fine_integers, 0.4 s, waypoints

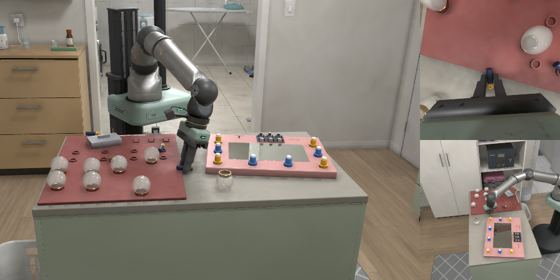R 694 -265 20, -5 -26 -97, -98 19 0, 16. Base. Camera 1679 -988 563, -72 60 -35, 63 78 3
69438,-26522,2033,18637,-22604,2487,1612,0,0,0

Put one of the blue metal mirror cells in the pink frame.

69437,-26518,2037,18650,-22610,2495,12,-2,4,-1
